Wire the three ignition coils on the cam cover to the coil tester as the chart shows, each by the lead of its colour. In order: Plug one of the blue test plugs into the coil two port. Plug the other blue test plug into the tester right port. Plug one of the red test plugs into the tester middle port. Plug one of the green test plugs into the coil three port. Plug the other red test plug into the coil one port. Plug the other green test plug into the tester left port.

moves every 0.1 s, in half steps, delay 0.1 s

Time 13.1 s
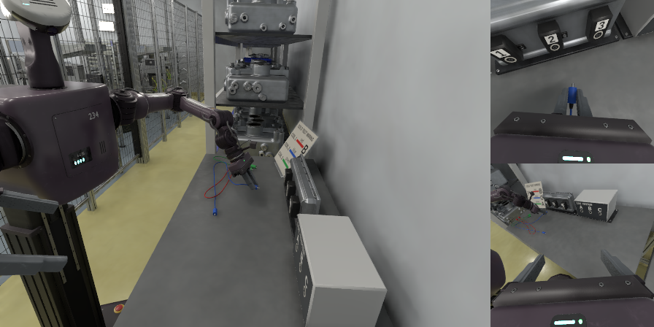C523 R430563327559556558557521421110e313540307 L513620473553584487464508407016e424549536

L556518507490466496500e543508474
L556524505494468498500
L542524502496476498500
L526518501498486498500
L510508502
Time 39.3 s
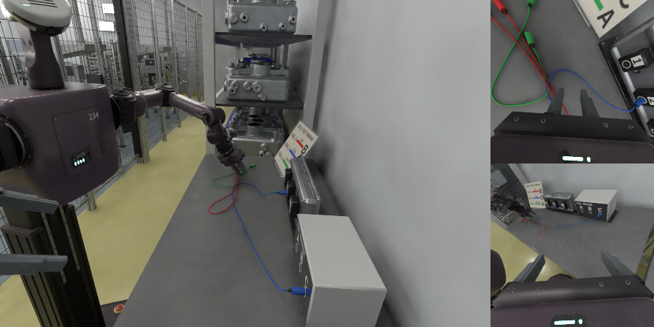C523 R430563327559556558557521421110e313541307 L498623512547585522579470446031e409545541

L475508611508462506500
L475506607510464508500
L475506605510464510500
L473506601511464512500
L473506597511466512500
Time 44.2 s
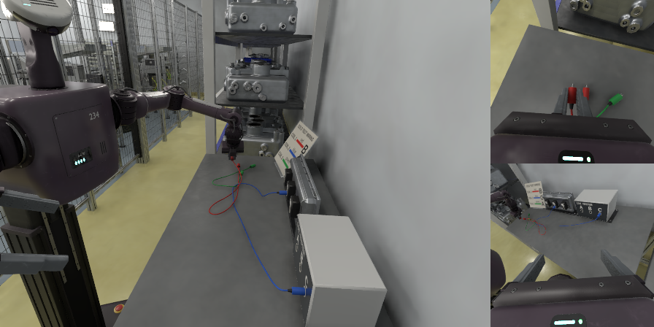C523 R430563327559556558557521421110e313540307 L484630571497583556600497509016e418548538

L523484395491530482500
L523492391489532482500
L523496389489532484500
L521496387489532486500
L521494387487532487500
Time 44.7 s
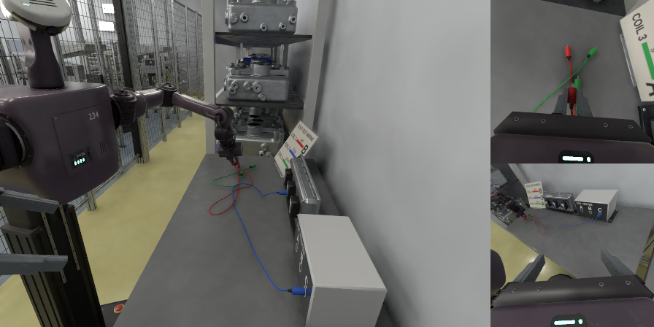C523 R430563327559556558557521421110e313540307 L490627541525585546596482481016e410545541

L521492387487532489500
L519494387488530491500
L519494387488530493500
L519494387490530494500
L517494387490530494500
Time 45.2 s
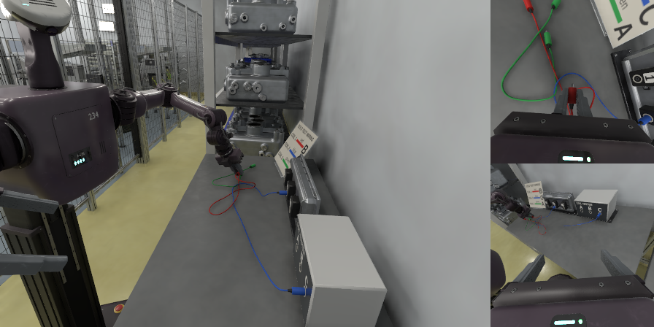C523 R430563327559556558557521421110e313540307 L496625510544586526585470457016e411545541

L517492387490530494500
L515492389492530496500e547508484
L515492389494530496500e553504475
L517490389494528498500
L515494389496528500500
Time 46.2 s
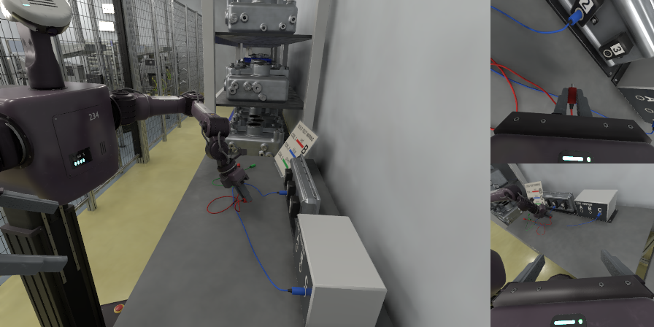C523 R430563327559556558557521421110e313541307 L505622448551586494550464422016e443551524

L513492393510524498500
L513492395512524497500
L513490395514524495500
L513492395514522495500
L515492395516522495500e541488390
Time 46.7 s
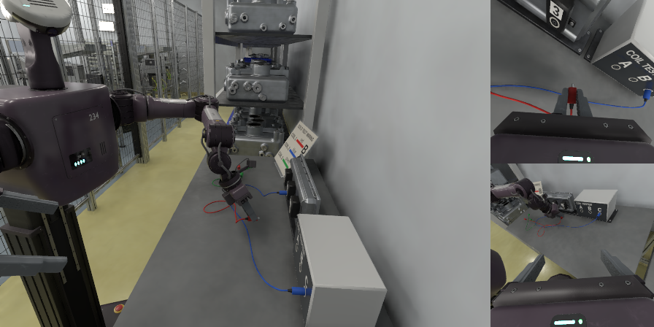C523 R430563327559556558557521421110e313541308 L509620417552585491529473408016e461550499

L515492395518522495500e532470380
L515492397518520493500e522466377
L515492399518520493500
L524498407518520493500
L534506420516520493500
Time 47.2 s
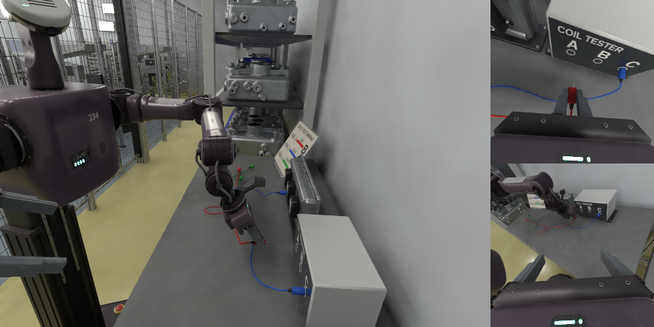C523 R430563326559556558557521421110e313541308 L514619388554584496509489401016e468544466

L545522446514518493500
L553532471510514496500
L548528492506510498500
L532520500502506498500
L514510503
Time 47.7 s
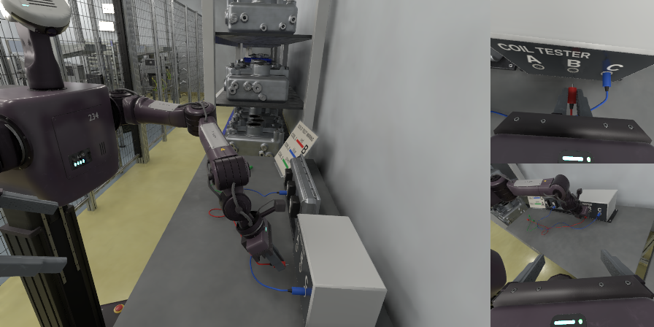C523 R430563327559556558557521421110e313541308 L527625377557582497496500400016e465547447

L502502504
hold
hold
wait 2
L498498506
L498498506
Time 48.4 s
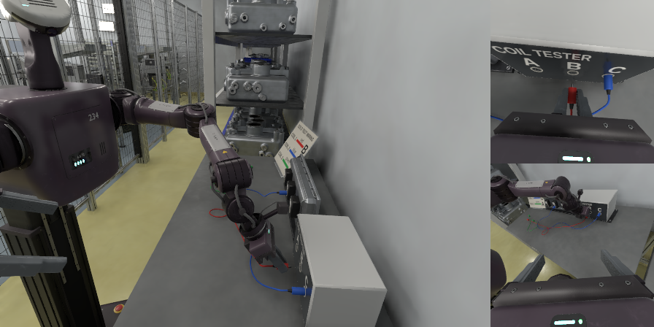C523 R430563327559556558557521421110e313541308 L528626377557582497495499400016e465548447

hold
hold
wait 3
L508500504502500500500
L518500503
L520498501
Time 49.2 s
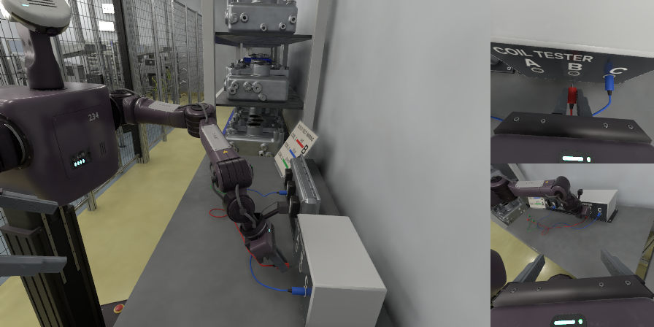C523 R430563327559556558557521421110e313541308 L529627377557582497495500400016e465548447

L520498501
L516498501
L510498502
L508498502
L512498503
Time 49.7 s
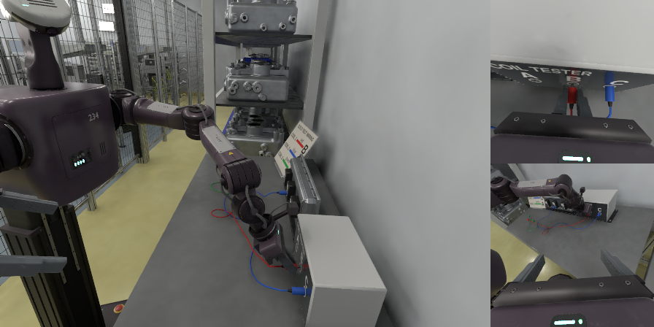C523 R430563327559556558557521421110e313541308 L534627377557582498495500400016e464549444

L514498503
L518498503
L520498503
L522498503
hold
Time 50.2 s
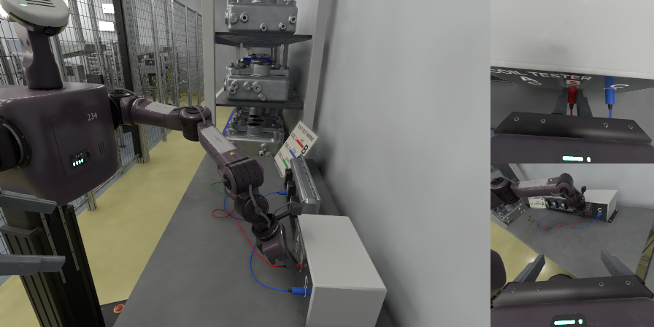C523 R429563327559556558557521421110e313541307 L536627377556583498495501400016e463549442

L514498503
hold
hold
L506498504
L498498504
L494498504
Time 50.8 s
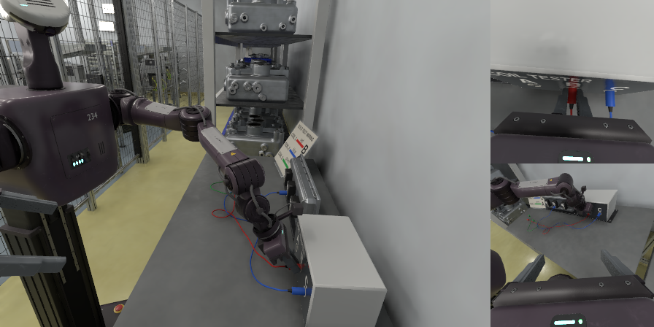C523 R430563327559556558557521421110e313541307 L536627377557582498495501400016e463549441

L494498504
L494498504
hold
hold
hold
L496498504500500500500
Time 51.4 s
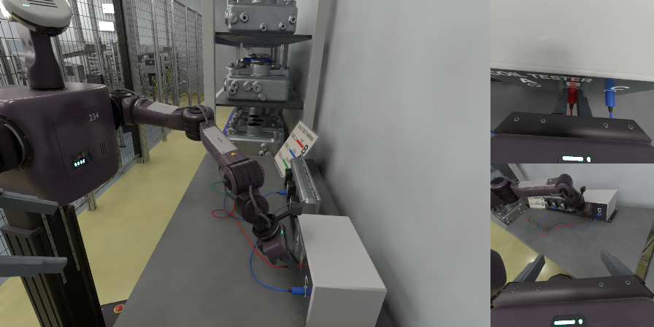C523 R430563326559556558557521421110e313541308 L536627377558582497495500400016e464549443

hold
hold
hold
L496498504500500500515
hold
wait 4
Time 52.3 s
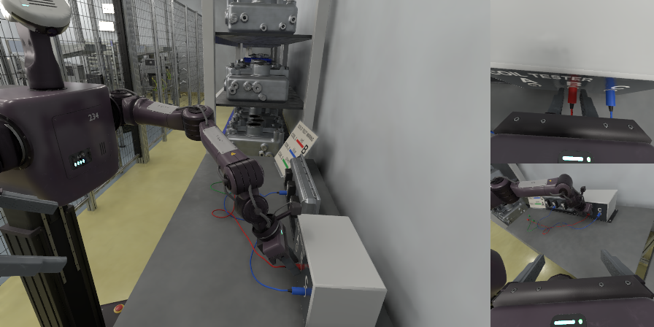C523 R430563327559556558557521421110e313541308 L536627377558582497495500400031e463549443

hold
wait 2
L488484503
L476466505
L463444512500498500500
L455430522498498502500
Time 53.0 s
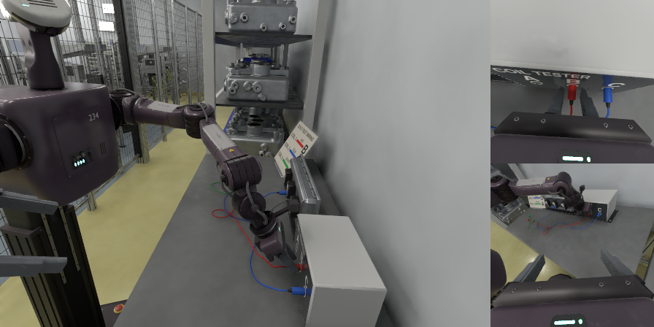C523 R430563327559556558557521421110e313541308 L534623377558582497495500400031e464547445

L461444556494496502500
L472470589492492502500
L483490609492490502500
L487500613492490504500
L487502613492492504500
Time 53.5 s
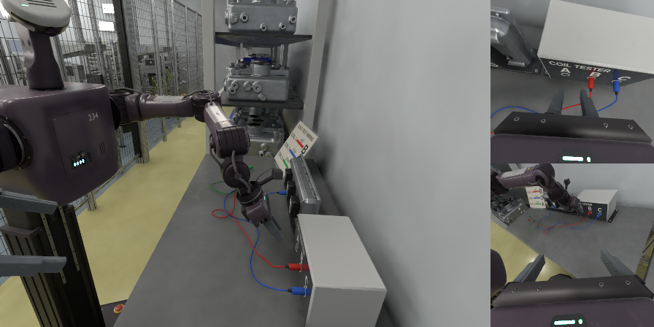C523 R430563327559556558557521421110e313541308 L525612394557582496500495400031e468540468

L485502611492492502500
L485502611494490502500e473496599
L487502613496488502500
L489500613496488502500
L487502613496490502500
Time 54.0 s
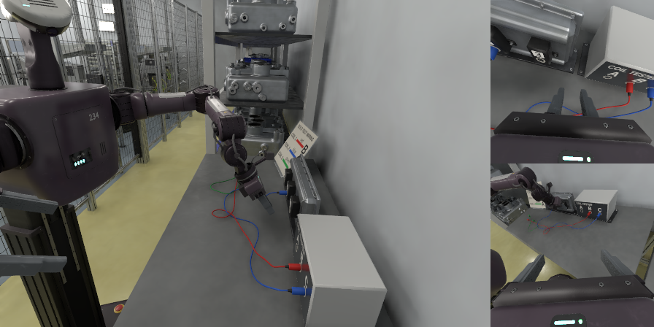C523 R430563327559556558557521421110e313541308 L522612425555583496509489401031e461541497

L487502613496488502500
L487502613496486500500
L487502611498486500500
L487500611500484502500
L487500611498484502500
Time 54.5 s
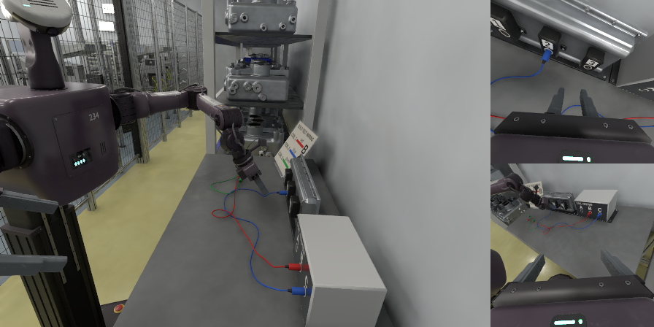C523 R430563327559556558557521421110e313541308 L519613456555584499521485403031e446543521

L487502613498482500500
L487502613500480500500
L487502613502480500500
L485502613502478500500
L485500613502478500500
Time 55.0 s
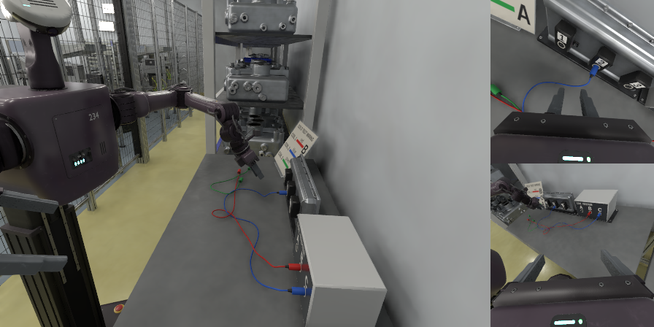C523 R430563327559556558557521421110e313541307 L516614487554584509538485409031e428545534

L487500613502476500500
L487500611502476500500
L485500613504476500500
L485500613504474500500
L485500613506474500500
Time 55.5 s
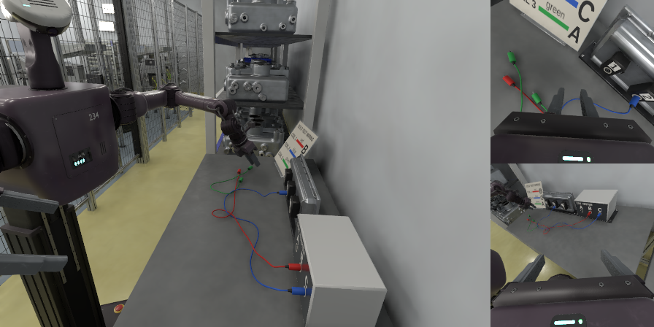C523 R430563327559556558557521421110e313541307 L513614519550584522557487419031e414546540

L485500613506474500500
L485500611506474502500
L483504609508474504500
L485522599508474506500
L486540585506474506500
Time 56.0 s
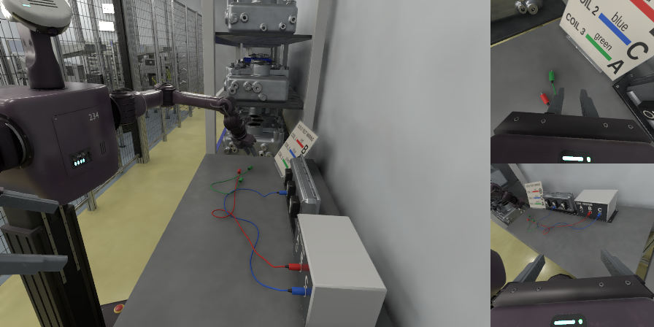C523 R430563327559556558557521421110e313541307 L509615550541583538576492436031e409546541

L489558561506478506500
L492566536506482506500
L493556520504486504500
L494536510504492502500
L494516504
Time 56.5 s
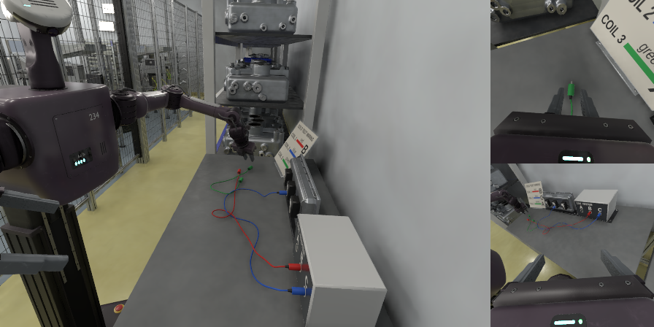C523 R430563327559556558557521421110e313541307 L507630565528583549587499451031e417547539

hold
hold
hold
L500498498
hold
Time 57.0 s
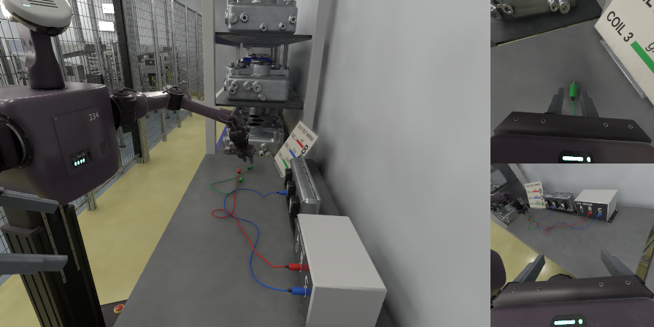C523 R430563327559556558557521421110e313541307 L506633566527582550588500452031e418548539

L500498498e508494498
L500496494
hold
hold
hold
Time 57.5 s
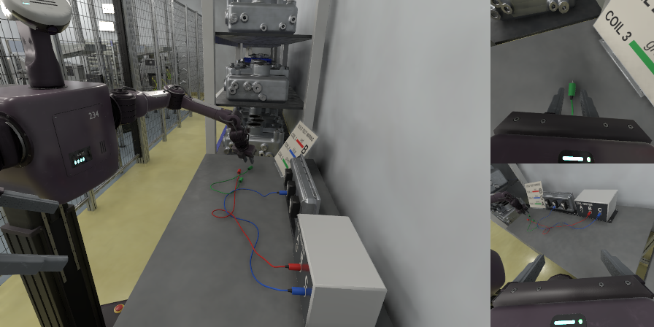C523 R430563327559556558557521421110e313540308 L507633565527582550588500452031e419547538

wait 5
L496498500
hold
hold
hold
L500506504
L502516508
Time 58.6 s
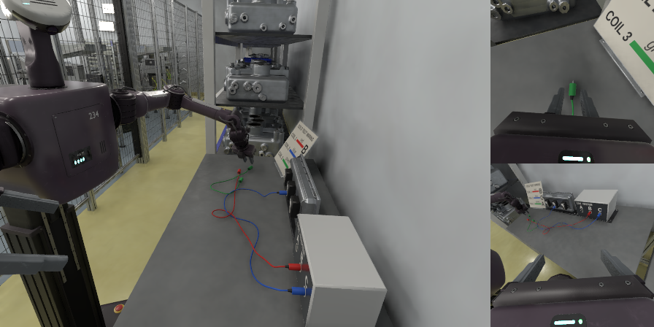C523 R430563327559556558557521421110e313540307 L507633566527582550588500452031e418547538

L504524510
L506528510
L504528510
L502524508
L500518504
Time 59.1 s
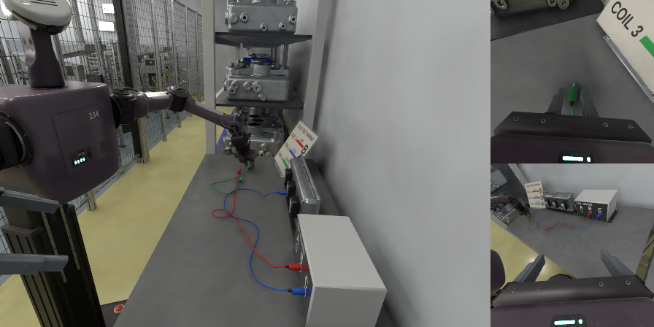C523 R430563327559556558557521421110e313540307 L509640569527582550588500452031e422549537

L500514504
L500506502
hold
hold
L498498498500502500469
hold
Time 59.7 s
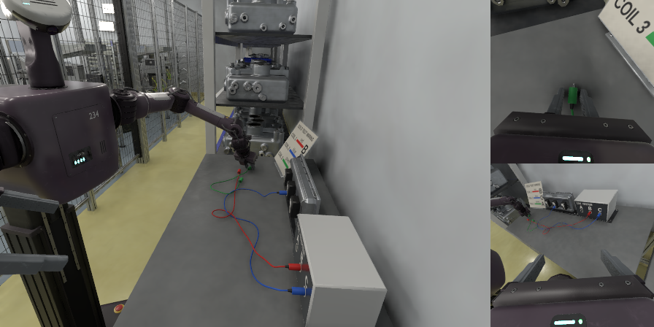C523 R430563327559556558557521421110e313540308 L509643569527582550588500452031e424550536

hold
hold
hold
hold
hold
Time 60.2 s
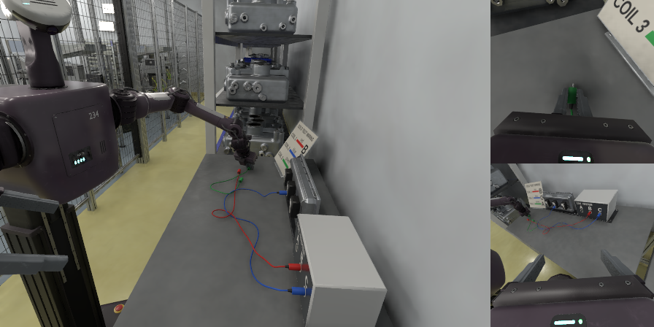C523 R430563327559556558557521421110e313540308 L509643569528582550588500452016e424550536

hold
L498482496
L498464492
L497438480498502498500
L498422464498508496500
L497432436496518494500
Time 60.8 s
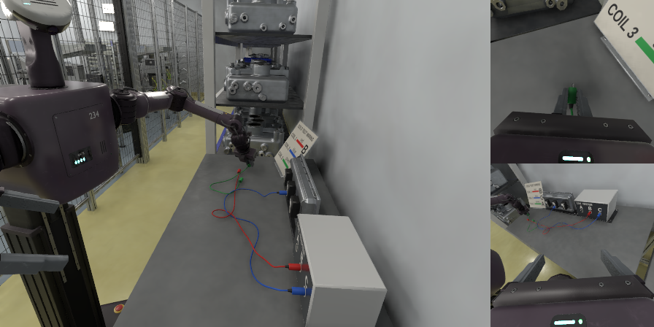C523 R430563327559556558557521421110e313540308 L509636567529582549587499451016e420548538

L496454414494528492500
L495468400492534492500
L493476394494538496500
L493478390496538500500
L493478388498536502500
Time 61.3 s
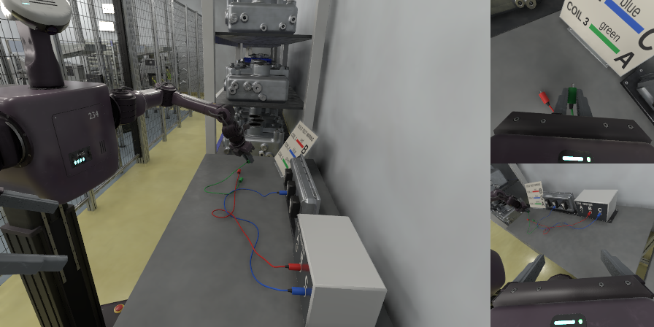C523 R430563327559556558557521421110e313540307 L508623544544582535571492430016e408545541

L493478390500534504500
L495482390500532504500
L499484390500530504500
L503488390502528504500
L507490390502526502500
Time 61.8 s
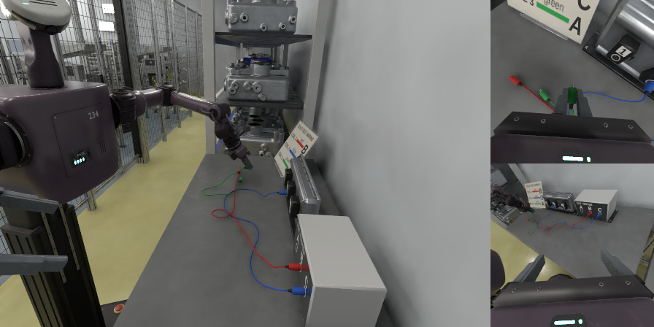C523 R430563327559556558557521421110e313540307 L507618513551584520545494411016e411545541

L511492389502526500500
L515494391502524500500e567502475
L517498391500524500500e571496469
L521500391500522498500
L523500395500520496500
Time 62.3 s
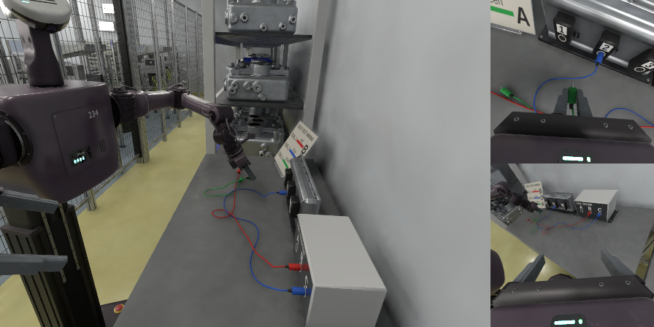C523 R430563327559556558557521421110e313539308 L510617482553584508522496403016e428546534

L523502395502518498500
L523504397502518498500
L531510404502518498500
L540516420504516496500
L549526446504512496500
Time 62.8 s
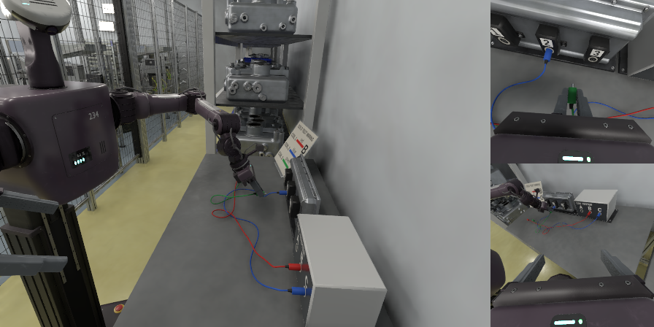C523 R430563327559556558557521421110e313540308 L518618454556583500504497400016e447548520

L553534471502510498500e528508463
L546530490
L532518500500504498500
L514510503
L502502502
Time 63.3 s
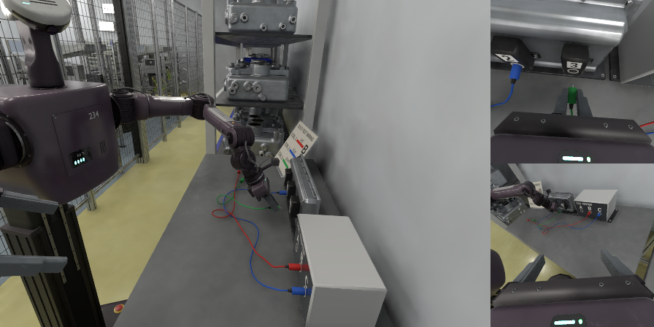C523 R430563327559556558557521421110e313540308 L531626445557582498496500400016e454550510

hold
hold
hold
hold
L500498504
hold
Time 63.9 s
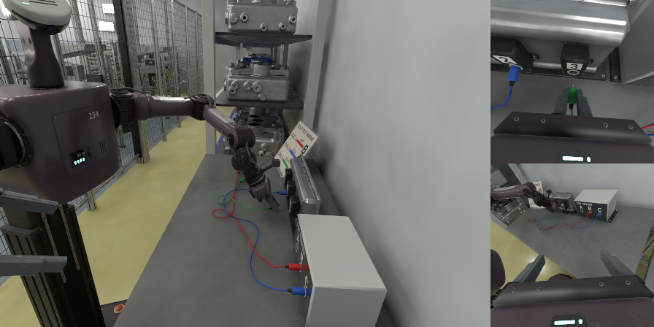C523 R430563327559556558557521421110e313540308 L531627445557582497496500400016e454551510

hold
L498498502
hold
hold
hold
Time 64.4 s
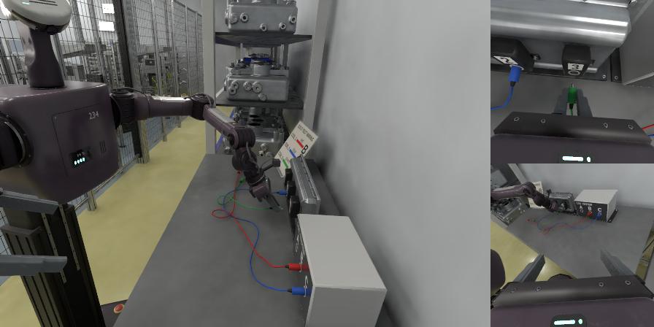C523 R430563327559556558557521421110e313540308 L531626445557582497496500400016e454550510

hold
hold
L508500500
L520500499
L522500501500502502500
L520498501
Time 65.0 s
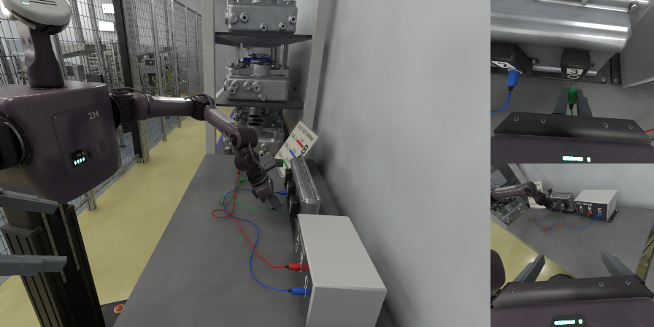C523 R430563327559556558557521421110e313540308 L534627445557582497496500400016e455551509

L514498499
L510498502
L510498502
L514500501
L514500501
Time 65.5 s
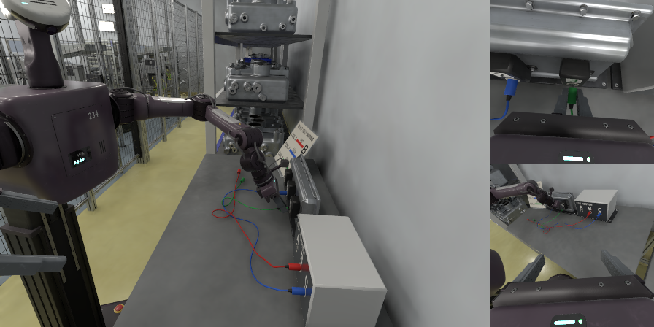C523 R430563327559556558557521421110e313540308 L538627445556583497495500400016e457551507

L516500501
L520500501
L522500501
hold
hold
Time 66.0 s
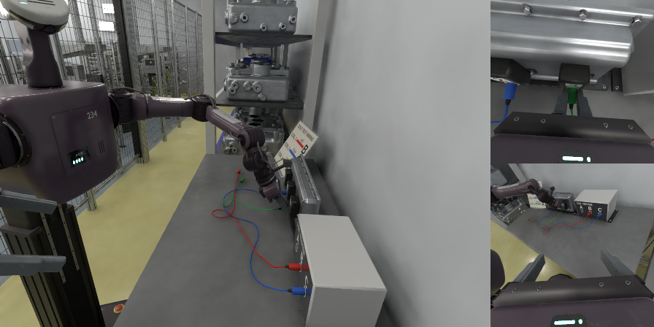C523 R430563327559556558557521421110e313540307 L540627445555583497495500400016e458551505

L506500502
L498500502
L494498502
hold
L494498502
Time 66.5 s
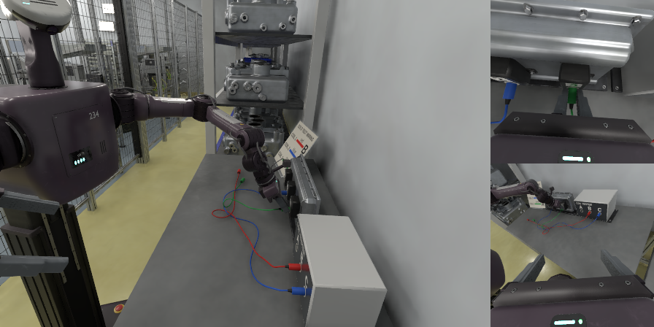C523 R431563327559556558557522421110e313540307 L540627445556582497495500400016e457551506

hold
hold
hold
L494498500500500500515
hold
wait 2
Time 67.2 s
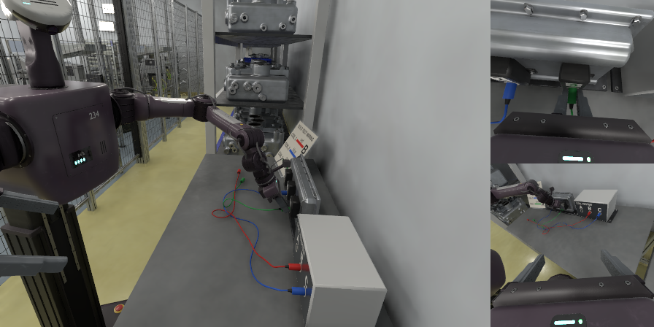C523 R430563327559556558557521421110e313540308 L540627445557582497495500400017e457551506

hold
hold
hold
L498500502
hold
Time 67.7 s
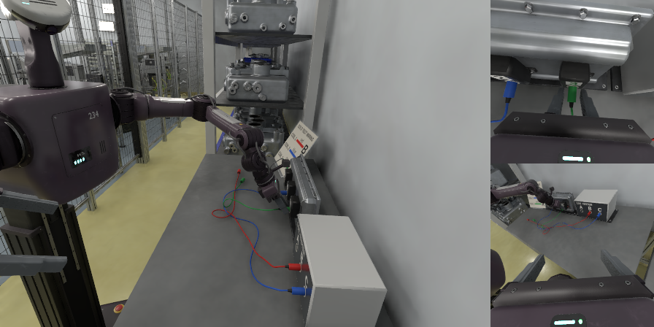C523 R430563327559556558557521421110e313540308 L539627445557582497495500400031e457551506

hold
L490486502
L480468503
L466444510500498500500
L453432520498492500500
